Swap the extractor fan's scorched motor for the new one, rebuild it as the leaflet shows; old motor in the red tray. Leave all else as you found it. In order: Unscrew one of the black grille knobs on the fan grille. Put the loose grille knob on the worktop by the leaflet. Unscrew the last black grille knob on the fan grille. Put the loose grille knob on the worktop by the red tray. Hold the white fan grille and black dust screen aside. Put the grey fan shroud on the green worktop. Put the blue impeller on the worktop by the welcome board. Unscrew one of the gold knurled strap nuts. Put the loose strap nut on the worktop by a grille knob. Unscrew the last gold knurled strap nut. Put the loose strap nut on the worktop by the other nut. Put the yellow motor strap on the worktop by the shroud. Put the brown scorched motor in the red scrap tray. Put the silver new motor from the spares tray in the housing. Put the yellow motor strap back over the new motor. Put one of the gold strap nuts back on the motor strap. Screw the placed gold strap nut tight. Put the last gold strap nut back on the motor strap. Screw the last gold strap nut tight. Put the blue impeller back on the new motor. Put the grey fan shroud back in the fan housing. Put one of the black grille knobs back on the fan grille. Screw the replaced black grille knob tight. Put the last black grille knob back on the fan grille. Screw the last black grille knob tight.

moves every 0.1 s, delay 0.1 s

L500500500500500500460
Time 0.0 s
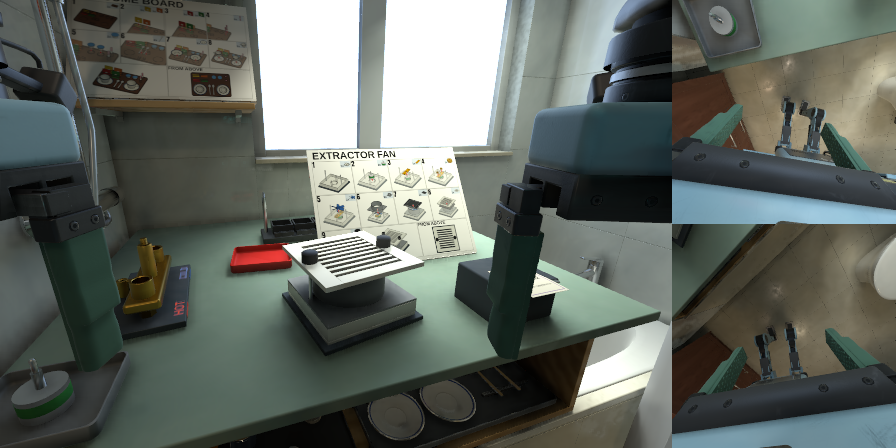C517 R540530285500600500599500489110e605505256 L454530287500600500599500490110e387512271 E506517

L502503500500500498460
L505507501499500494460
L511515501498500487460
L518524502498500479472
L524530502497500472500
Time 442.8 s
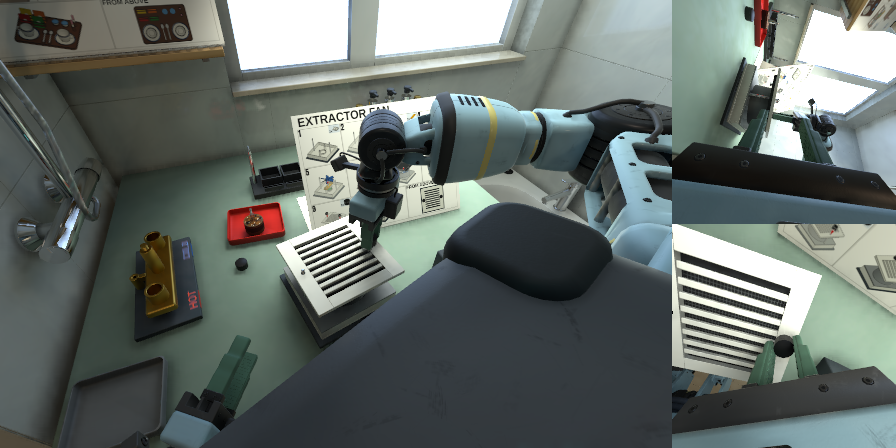C543 R517610355500600500553500585025e593549339 L469609300526500597500400500045e449629172 E461543

R499500499500553500500
R499500499500554500500
R500500499500555500500
R500500499500554500500
R500500499500554500500e499498500
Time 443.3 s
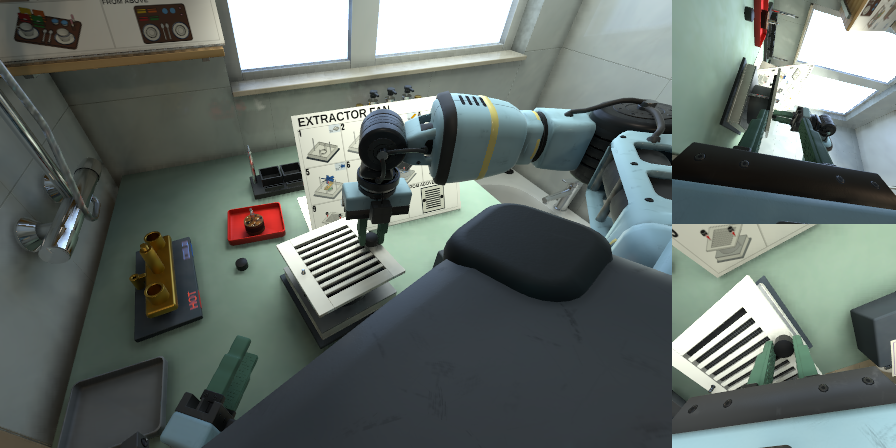C543 R518609354500600500600500505025e593549339 L469609300526500597500400500045e449629172 E461543

R500500499500555500500
R500500499499554500500
R500500499499554500500
R500500499500554500500
R500500499500554500500
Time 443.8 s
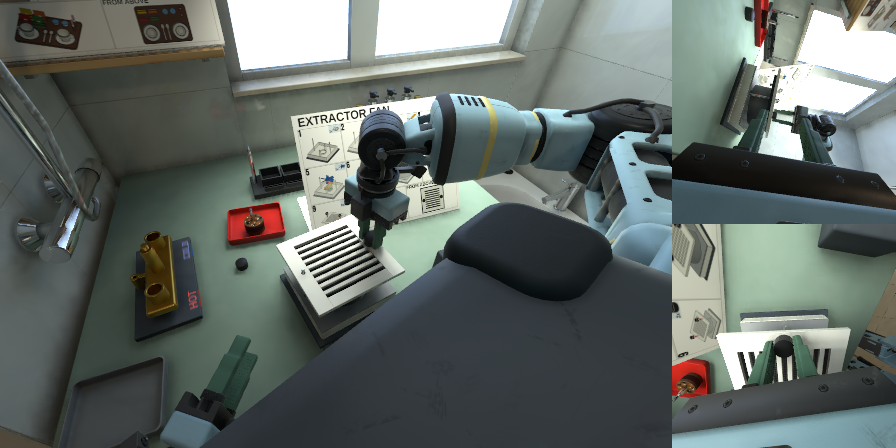C543 R517610355500600500558500418025e593549339 L469609300526500597500400500045e449629172 E461543

R500500499500555500500e498497501
R500499499500555500500
R500499499500554500500
R500499499500554500500
R500499498500554500500
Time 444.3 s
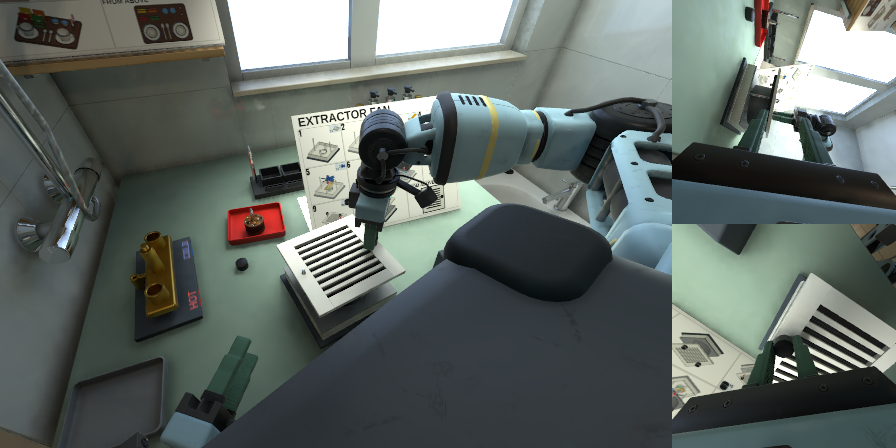C543 R518610354500600500462500408025e593549338 L469609300526500597500400500045e449629172 E461543

R500499498500554500500
R500499498499554500500
R500499498499554500500e500497500
R500499498500554500500
R500499498500554500500
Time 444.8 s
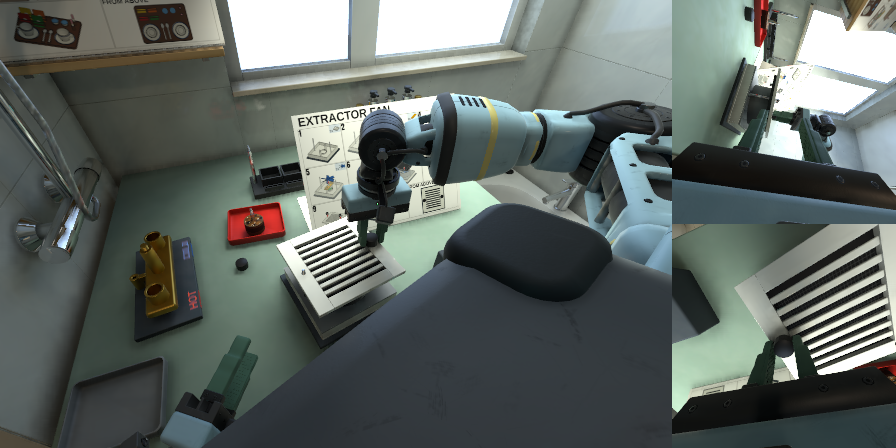C543 R518610354500600500401500483025e593549338 L469609300526500597500400500045e449629172 E461543

R500499498500555500500
R500499498500555500500
R499499498500554500500
R499499498500542500500
R499499498500520500500
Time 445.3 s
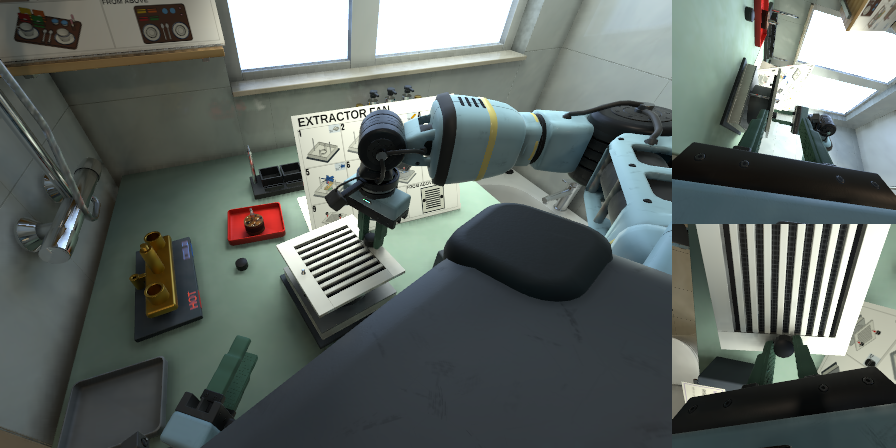C543 R518610354500600500434500575025e593550338 L469609300526500597500400500045e449629172 E461543

hold
hold
R499499499500499501514
hold
R500499499500500500500
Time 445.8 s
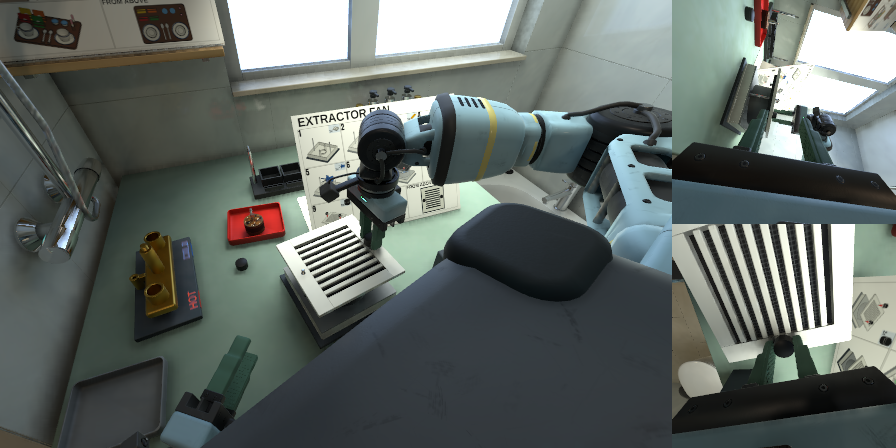C543 R517610354500600500448500586026e593550338 L469609300526500597500400500045e449629172 E461543

hold
R500500500500496500500e500496500
R500500500500477500500
R500500500500457500500
R500501500500448500500
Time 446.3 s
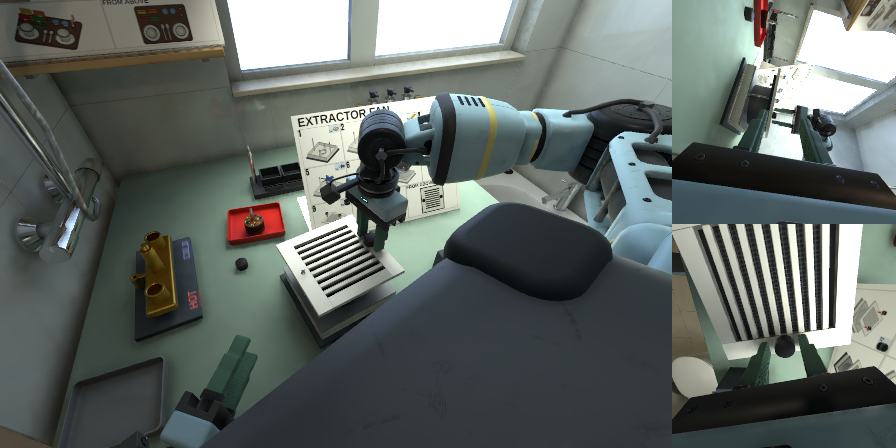C543 R517610354500600500437500577039e593549339 L469609300526500597500400500045e448629172 E461543

R500500500500446500500
R500500500500446500500
R500500500500446500500e500497500
R500500500500446500500
R500499500500446500500
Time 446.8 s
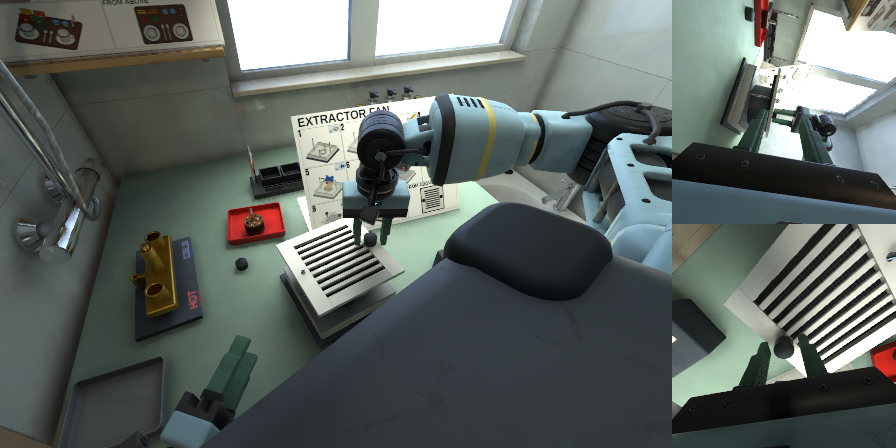C543 R517610354500600500401500489039e593549339 L469609300526500597500400500045e448629172 E461543

R500500500500446500500
R500500500500446501500
R500500500500446500500
R500500500500446500500e499497501
R500500500500446500500
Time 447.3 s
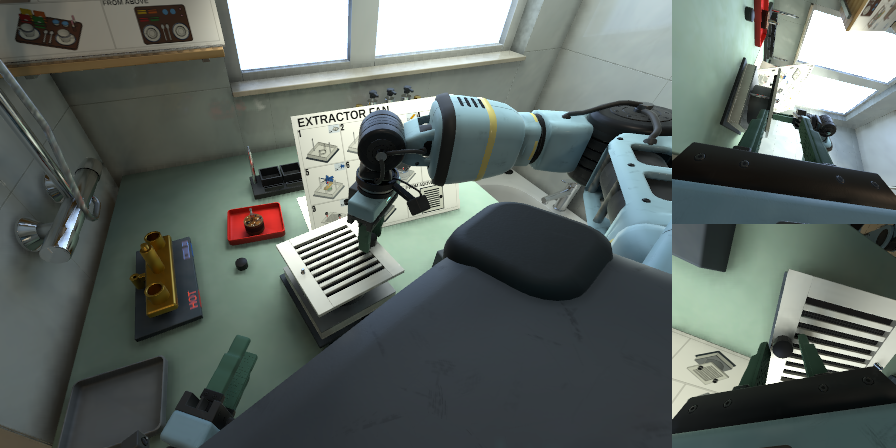C543 R517610354500600500456500410039e593550339 L469609300526500597500400500045e448629172 E461543

R500500500500446500500
R500499500500446500500
R500500500499446500500
R500500500499445500500
R500500500500446500500e500497500
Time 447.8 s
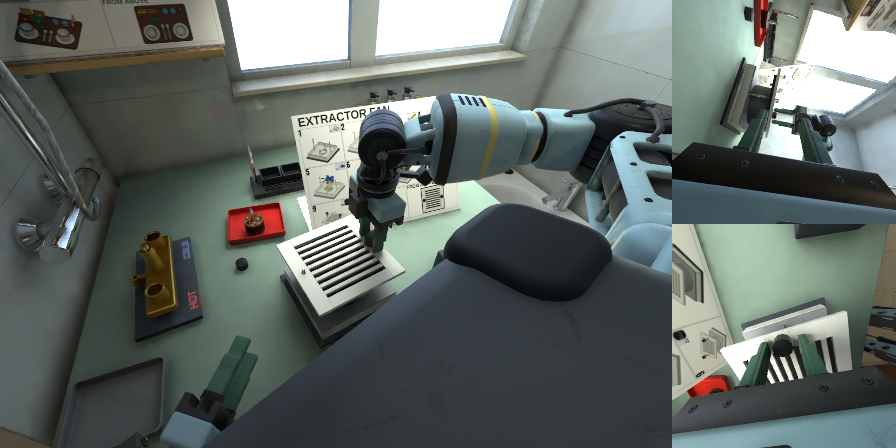C543 R517609354500600500552500415039e593549339 L469609300526500597500400500045e449629172 E461543

R500500500500446500500
R500500500500446500500
R500501500500445500500
R500500500500446500500
R500500500500447500500
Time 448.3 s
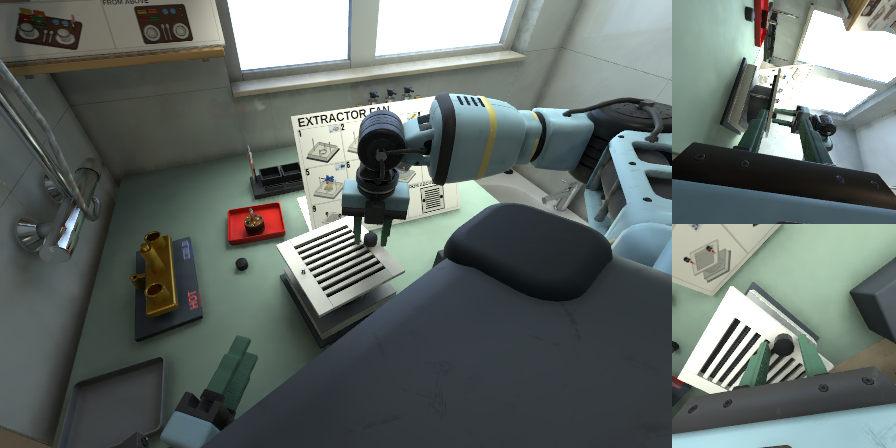C543 R517610354500600500600500499039e593549339 L469609300526500597500400500045e449629172 E461543

R500500500500446500500
R500500500500446500500e500497500
R500500500500449500500
R500499500500468500500
R500500500500488500500
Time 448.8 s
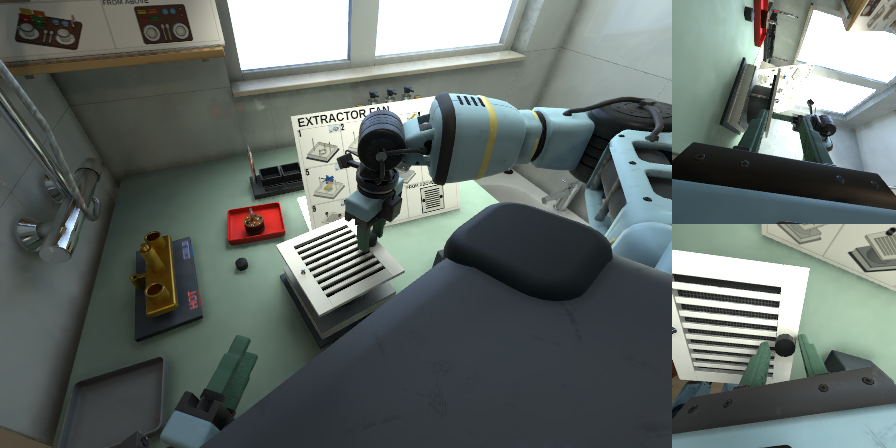C543 R517610354500600500557500582039e593549339 L469609300526500597500400500045e449629172 E461543

hold
R500500500500500500460
hold
hold
hold
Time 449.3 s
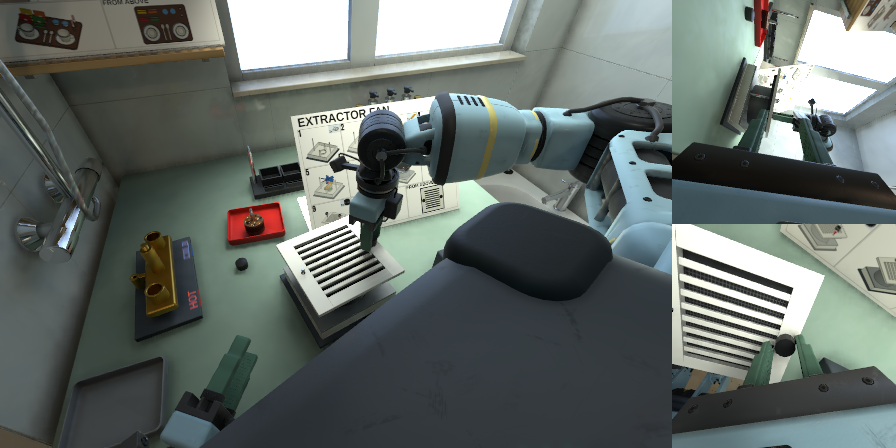C543 R517610355500600501548499588026e593549339 L469609300526500597500400500045e449629172 E461543

R499500499499504500500
R499500499499523500500
R499500499500543500500
R499500499500552500500
R499500499500554500500e501498500
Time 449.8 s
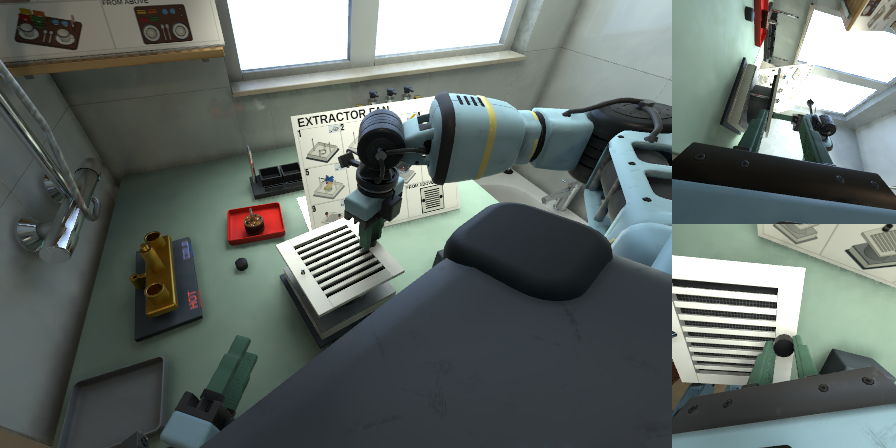C543 R517610355500600500573500568025e592549339 L469609300526500597500400500045e448629172 E461543

R499500499500555500500
R499500499500554500500
R499500499500555500500
R500500499500555500500
R500500499500555500500
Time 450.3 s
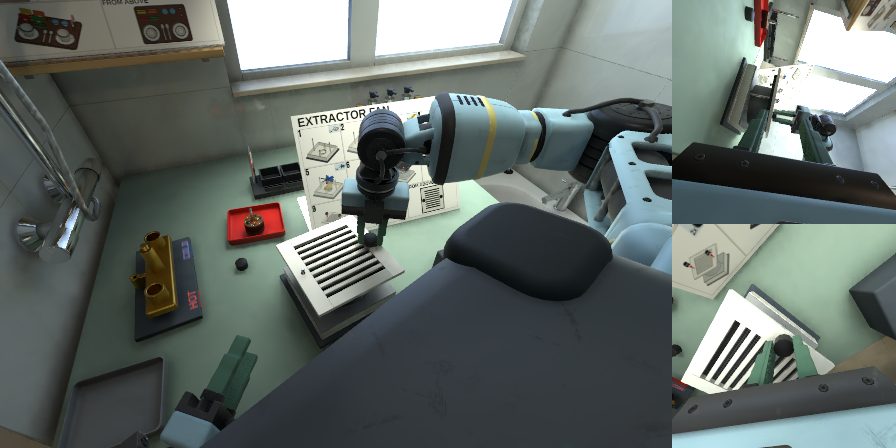C543 R517610354500600500597500476025e593549339 L469609300526500597500400500045e449629172 E461543

R500500499500555500500e500498500
R500500499500555500500
R500500499500555500500
R500500499500554500500
R500500499500554500500
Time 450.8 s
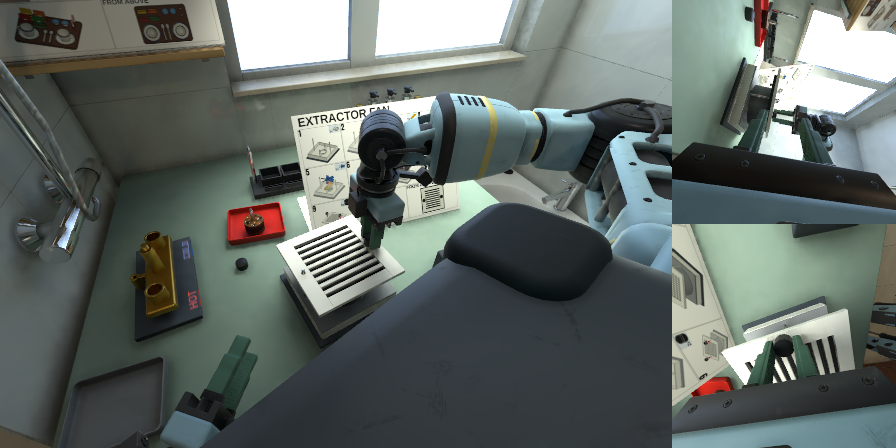C543 R517610354500600500530500405025e593549339 L469609300526500597500400500045e449629172 E461543

R500500499500555500500e500498500
R500500499500555500500
R500500498500555500500
R500500498500554500500
R500500498500554500500
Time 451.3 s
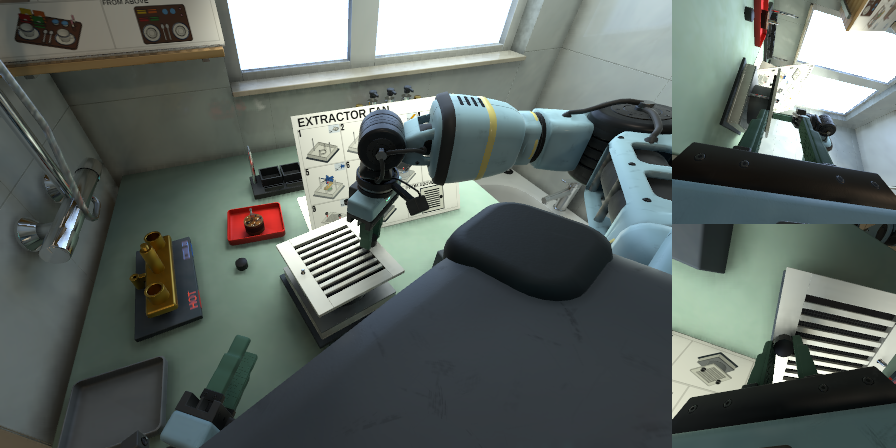C543 R517610355500600500436500423025e593549339 L469609300526500597500400500045e449629172 E461543

R500500498499555500500
R500500498499555500500e498498501
R500499498499555500500
R500499498499554500500
R500499498500554500500
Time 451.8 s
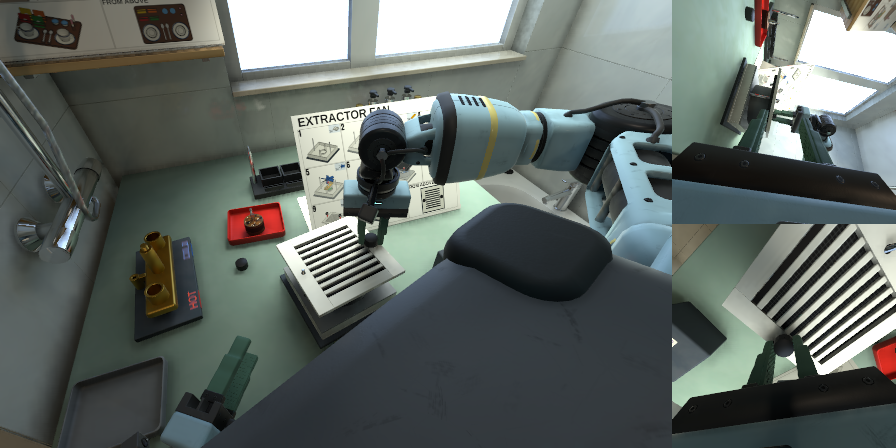C543 R518610354500600500401500513025e593549338 L469609300526501597500400501045e449629172 E461543

R499499498500555500500
R499499498499552500500
R500499499499533500500
R500499499500514500500
hold
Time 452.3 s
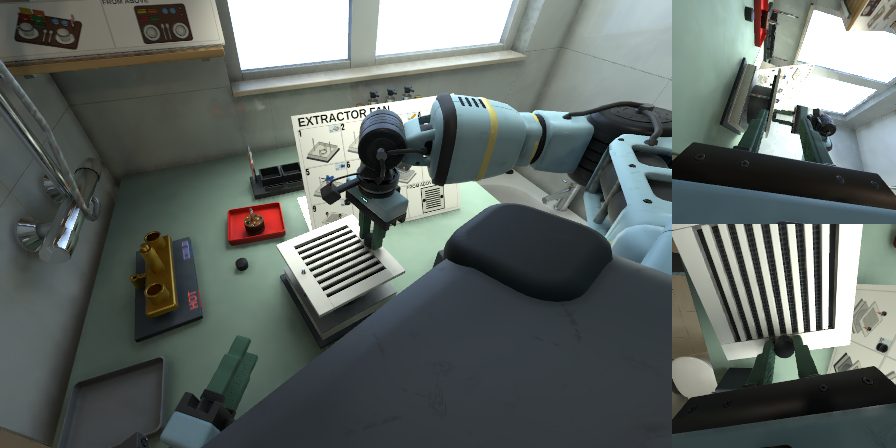C543 R517610354500600500445500583026e593550339 L469609300526500597500400500045e449629172 E461543

hold
R501499499500502500514
Re500496500
hold
R500500500500500500500
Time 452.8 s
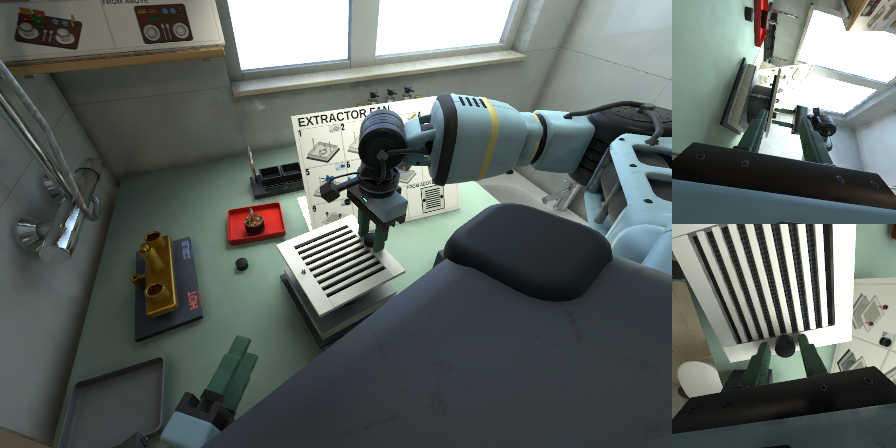C543 R517609354500600500448500585040e593549339 L469609300526500597500400500045e449629172 E461543

R500500500
R500494501
R498487501500498500500
R487481502500486500500
R474480503500473500500
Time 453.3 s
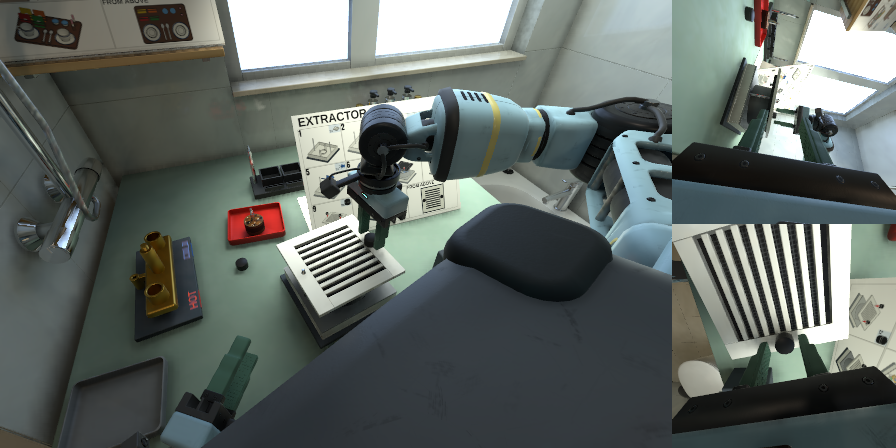C543 R517607354500600500447500585040e593548339 L469609300526500597500400500045e449629172 E461543

R460487504500467500500
R450495505500466500500
R445499506500465500500
R445500506500465500500e446498513
R446501506500465500500e447497509
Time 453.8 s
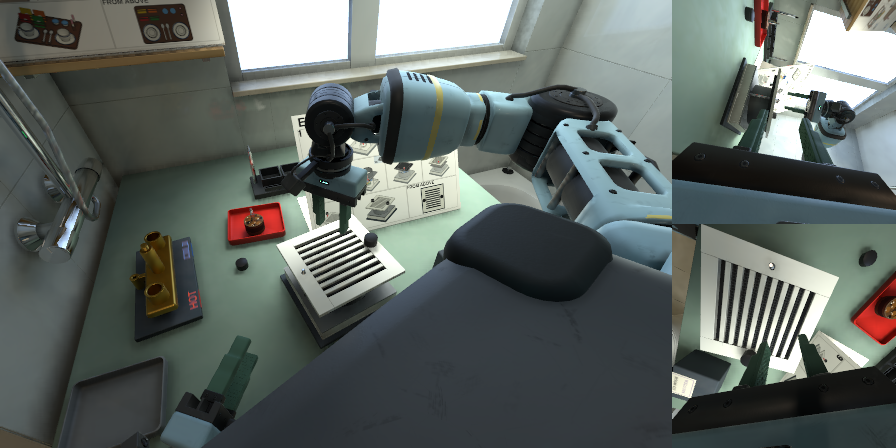C543 R496601356500600500409500541040e572548347 L469609300526500597500400500045e449629172 E461543

R445500506501464501500e446498505
R445501506501465501500
R445500506500465501500
R447506506500463500500
R449512506501460501500
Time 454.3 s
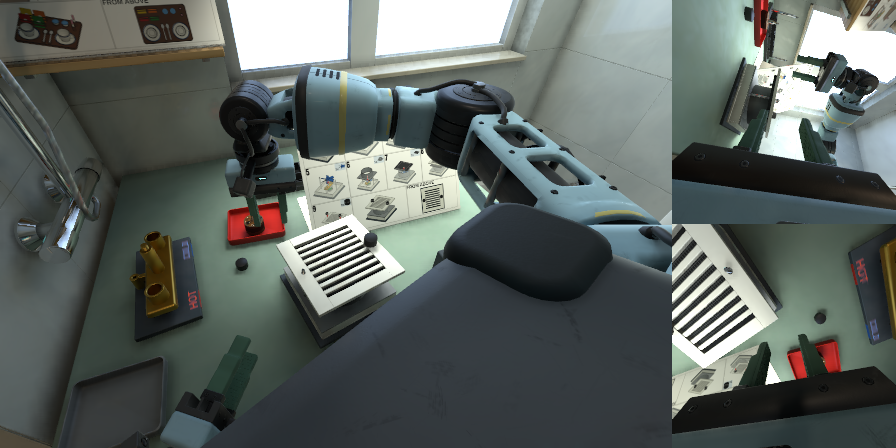C543 R466601360500600499403500477040e542547349 L469609300526500597500400500045e449629172 E461543

R457526505501456501500
R468538504501455501500
R482545503500460501500
R493544502500467501500
R500533502501478501500
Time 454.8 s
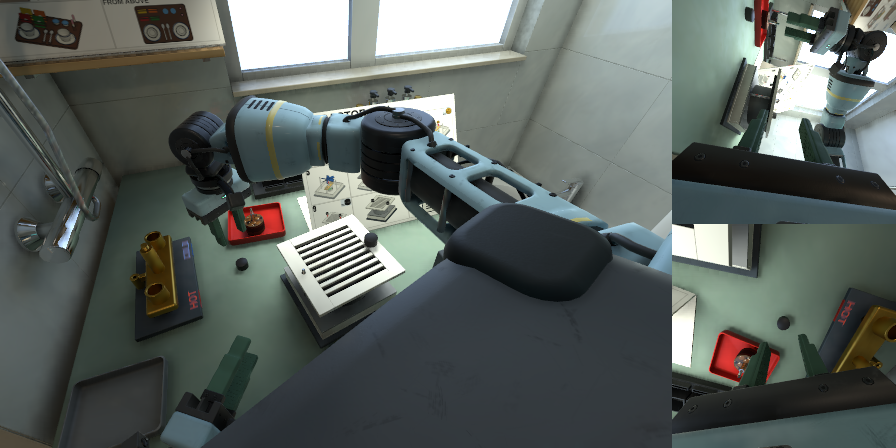C543 R446616362500600499447499415040e520555343 L469609300526500597500400500045e449629172 E461543

R501520501501488500500
R501509501500494500500
R500505500
R500501500
hold
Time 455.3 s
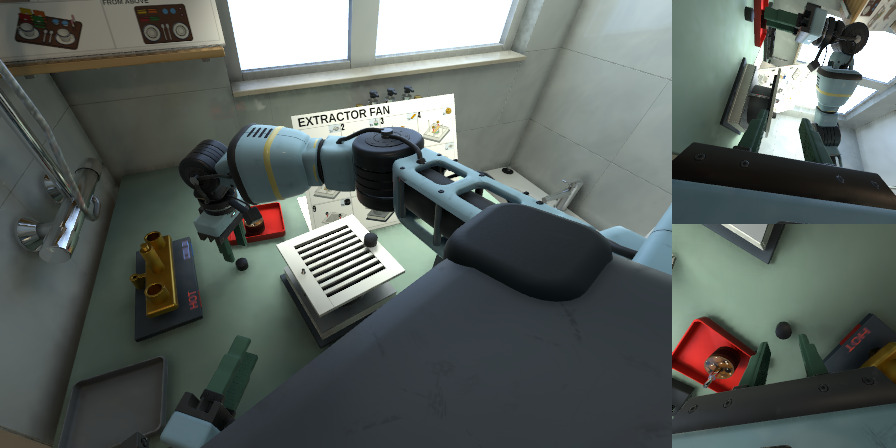C543 R445626362500600500468500405040e519560342 L469609300526500597500400500045e449629172 E461543

hold
hold
R502506499
R503513499500499500500
R504521499
R502523499
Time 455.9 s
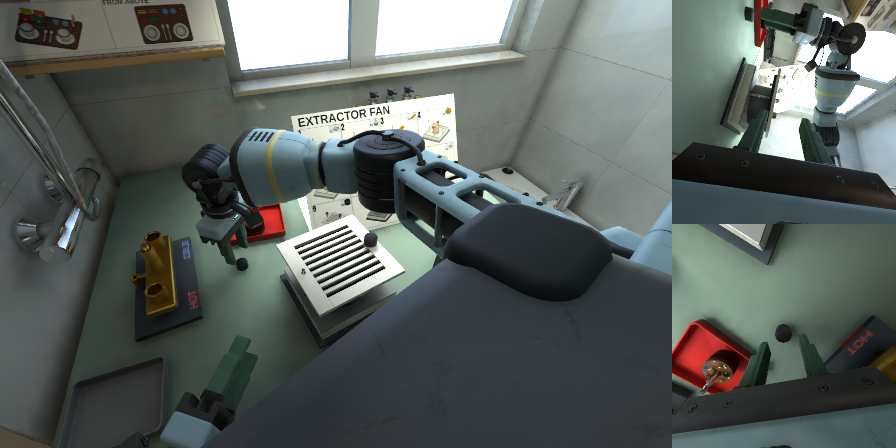C543 R446629362500600500469500405040e519561342 L469609300526500597500400500045e449629172 E461543

R501520499
R500513500
R500506500
R499502500
R500501500
